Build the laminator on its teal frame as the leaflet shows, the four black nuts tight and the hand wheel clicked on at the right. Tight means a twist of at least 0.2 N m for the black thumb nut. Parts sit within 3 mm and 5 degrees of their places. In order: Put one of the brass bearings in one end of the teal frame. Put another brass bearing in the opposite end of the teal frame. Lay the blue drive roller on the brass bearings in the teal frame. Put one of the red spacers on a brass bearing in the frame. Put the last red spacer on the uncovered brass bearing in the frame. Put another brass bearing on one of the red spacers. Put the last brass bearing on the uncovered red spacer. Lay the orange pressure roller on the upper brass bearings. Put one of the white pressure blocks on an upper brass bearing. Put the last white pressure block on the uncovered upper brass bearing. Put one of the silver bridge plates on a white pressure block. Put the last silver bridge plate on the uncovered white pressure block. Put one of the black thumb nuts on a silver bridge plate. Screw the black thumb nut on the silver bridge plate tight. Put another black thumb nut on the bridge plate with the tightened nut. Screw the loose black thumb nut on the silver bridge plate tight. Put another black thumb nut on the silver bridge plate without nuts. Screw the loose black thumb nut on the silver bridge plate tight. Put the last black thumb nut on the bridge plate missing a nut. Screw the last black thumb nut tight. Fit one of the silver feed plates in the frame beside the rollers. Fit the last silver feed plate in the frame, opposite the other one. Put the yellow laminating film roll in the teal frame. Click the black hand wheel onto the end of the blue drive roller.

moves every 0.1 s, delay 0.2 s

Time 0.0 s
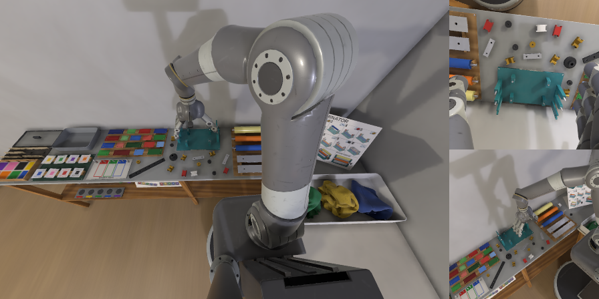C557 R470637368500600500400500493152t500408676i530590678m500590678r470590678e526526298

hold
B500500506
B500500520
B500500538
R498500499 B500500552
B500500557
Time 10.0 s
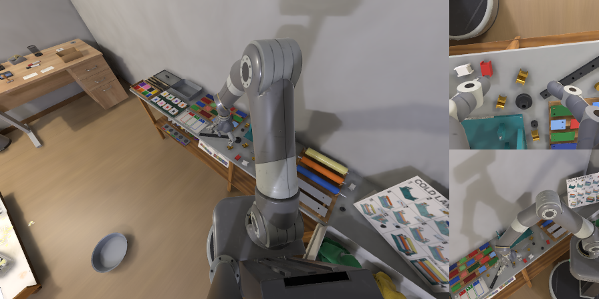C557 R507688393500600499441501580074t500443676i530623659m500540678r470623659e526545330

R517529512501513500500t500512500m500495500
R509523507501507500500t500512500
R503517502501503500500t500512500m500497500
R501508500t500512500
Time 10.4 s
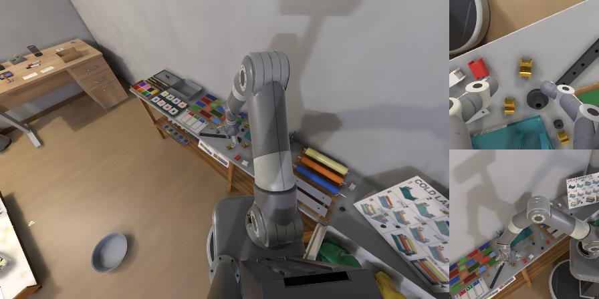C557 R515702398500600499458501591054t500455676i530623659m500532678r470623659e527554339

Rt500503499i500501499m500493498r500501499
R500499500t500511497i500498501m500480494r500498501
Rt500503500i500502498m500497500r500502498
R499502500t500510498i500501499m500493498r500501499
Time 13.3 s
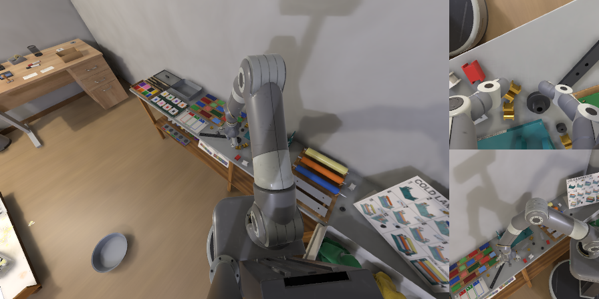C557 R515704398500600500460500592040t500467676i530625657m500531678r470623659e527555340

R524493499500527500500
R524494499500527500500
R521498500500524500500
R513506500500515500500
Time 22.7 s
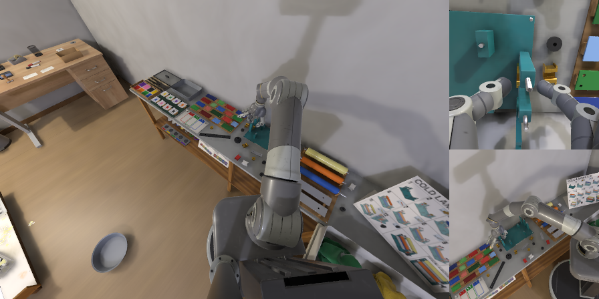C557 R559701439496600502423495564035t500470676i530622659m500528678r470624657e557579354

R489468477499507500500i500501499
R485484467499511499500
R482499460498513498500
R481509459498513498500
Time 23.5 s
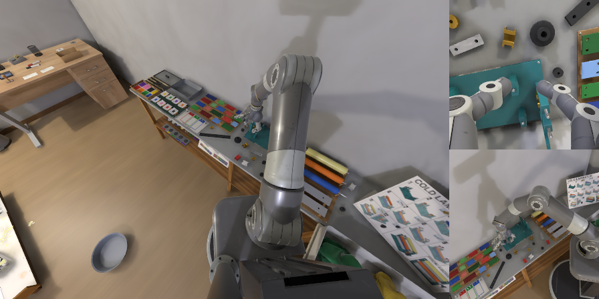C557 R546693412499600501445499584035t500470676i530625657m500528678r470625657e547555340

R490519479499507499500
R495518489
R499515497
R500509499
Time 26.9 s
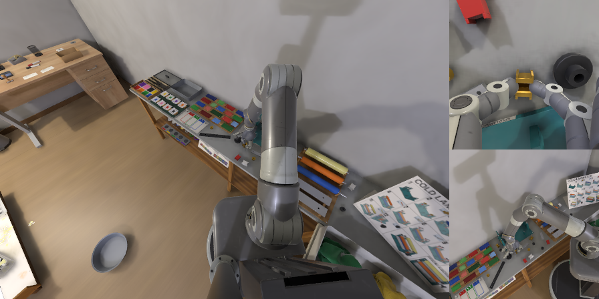C557 R542716402500600500454500589014t500480675i530608670m500517677r470612667e543563347

R512465499500498500500t500508497m500487495r500497502
R524464498499496500500t500509497i500499500m500485494r500500499
R536470497499494500500t500510497i500493504m500484494r500499500
R543478497499493500500t500511496i500492505m500483493r500498501
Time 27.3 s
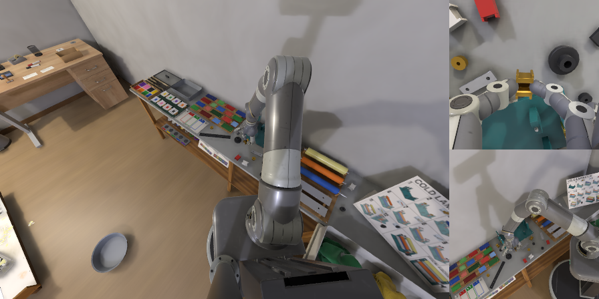C557 R545702401500600501452500588015t500480675i530607670m500518678r470606671e547554340

R546484496499493500500i500493504m500481492r500494503
R548486497500492500500m500482493r500494503
R548487496500492500500m500483493
R548487496500493500500t500510496i500498500m500484493r500495502
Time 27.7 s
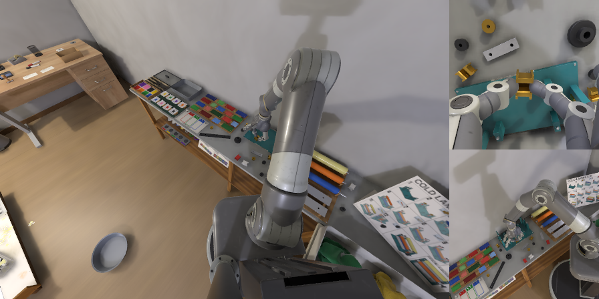C557 R564693400500600500443500582014t500480675i530600675m500517678r470602673e558549334

R547487496500493500500
R548487496500492500500i500498501m500485494r500495502
R548487496500492500500i500497501
R548488496500493500500
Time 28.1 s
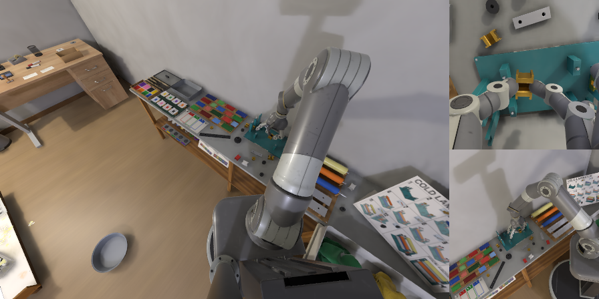C557 R585687398500600500433500574014t500480675i530597675m500517677r470597675e569549329

R546492496500493499500
R542498497500493499500
R528509498500495500500
R515519499
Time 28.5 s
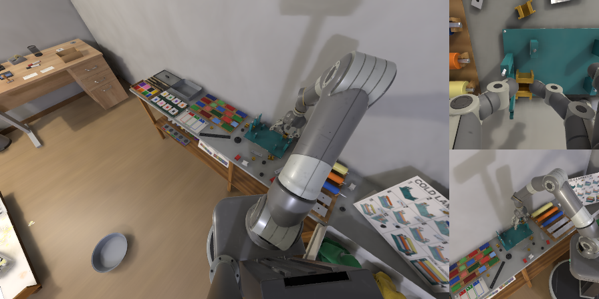C557 R606683396500600500425500566014t500480675i530594676m500517678r470594676e578551326

R505519499
R500513500500500499500
R499506500
R500501500
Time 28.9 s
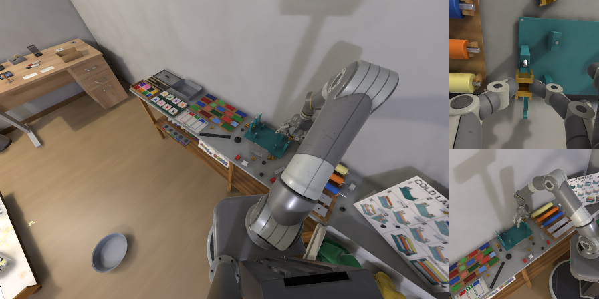C557 R612690395500600500423500563014t500480675i530594676m500517678r470594676e582555328

hold
hold
R500500500501500502500
R500502500501500503500
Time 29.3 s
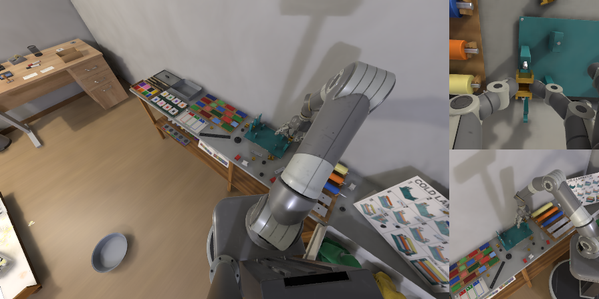C557 R612691395500600500423500563014t500480675i530594676m500517678r470594676e582555328

R501504499
R500506499500500501500
R499507500
R500507500
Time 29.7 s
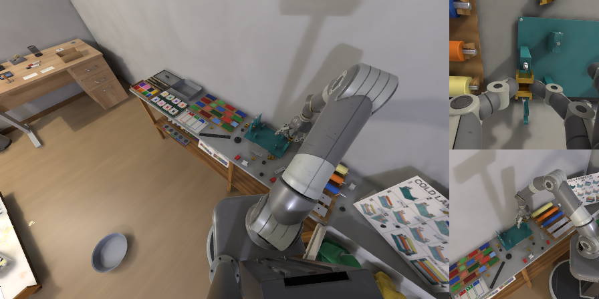C557 R612693395497600501423497563014t500480675i530594676m500517678r470594676e584557328

R500507500
R500508500
R500511500
R500514500
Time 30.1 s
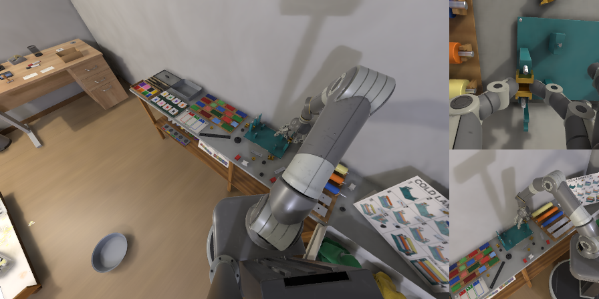C557 R613696395497600501423497563014t500480675i530594676m500517678r470594676e585559329

R500518500
R500520500
R500521500
R500519500
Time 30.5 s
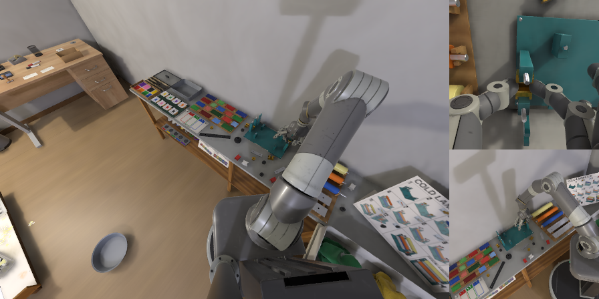C557 R612704395497600501423497563014t500480675i530594676m500517678r470594676e587564332

R500515500
R500511500
R500507500
R500504500
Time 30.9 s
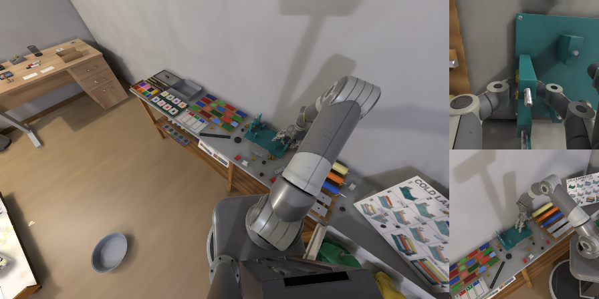C557 R612711395497600501423497563014t500480675i530594676m500517678r470594676e588568334

hold
hold
hold
R500501500t500505498m500492497
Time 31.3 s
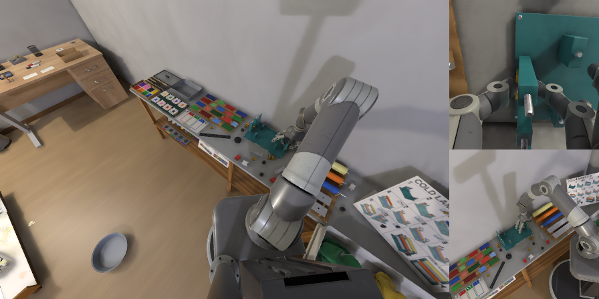C557 R612712395497600501423497563014t500480675i530594676m500517678r470594676e588569335

Rt500499500m500499500
Rt500499500m500501500
Rt500497500m500502500
Rt500496500m500504500
Rt500492500i500509496m500508500r500509496
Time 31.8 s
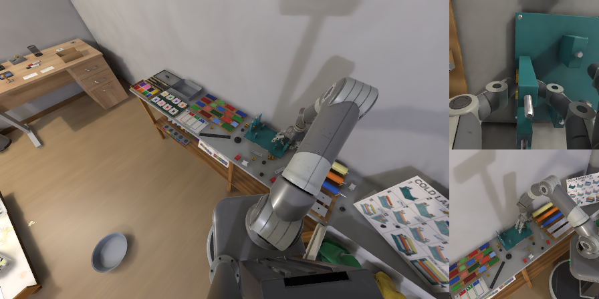C557 R612712395497600501423497563018t500478676i530594676m500520678r470594676e589569335

Ri500516491m500508500r500517491
R500501499i500517491m500505500r500517490
R500500499i500516490r500516489
R500495500i500513491r500514490
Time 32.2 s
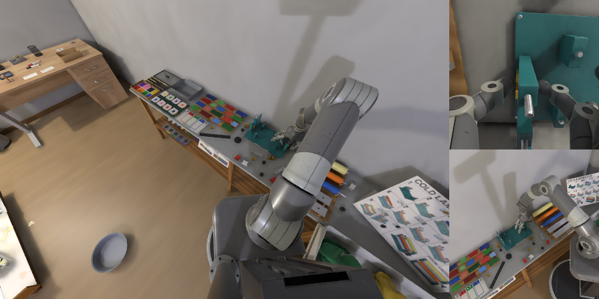C557 R612713395497600501423497563033t500471676i530608669m500527678r470609669e589569335

R500488500i500511491r500511492
R500479500r500506495
R500472500i500504496
R500467500i500502498r500501499
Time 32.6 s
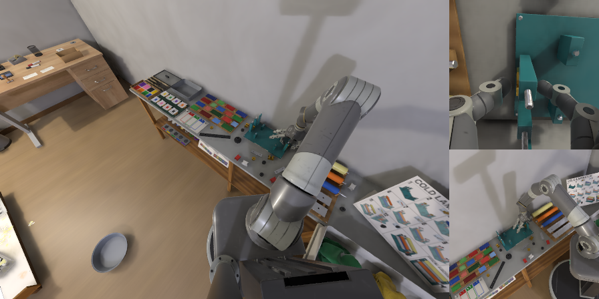C557 R612707395497600501423497563034t500470676i530622659m500528678r470624658e588566333

R500465500r500503497
R500470500
R499477500
R499488501
